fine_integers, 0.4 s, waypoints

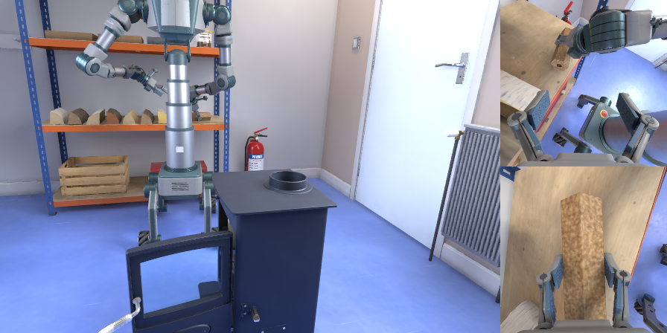R 434 -108 648, 58 -27 -76, -80 -33 -50, 57. L 279 94 803, 27 -77 -57, -86 -47 22, 96. Base. Camera -1826 -70 946, 94 -18 -28, -17 -98 3
43360,-10804,64788,-22313,17194,-10033,5662,27862,9355,80257,20728,-10804,8921,9600,0,0,0

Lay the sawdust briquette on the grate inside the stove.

33537,-15022,74867,-20593,19367,-10733,4693,27811,9359,80280,20722,-10804,8926,9600,5,0,1
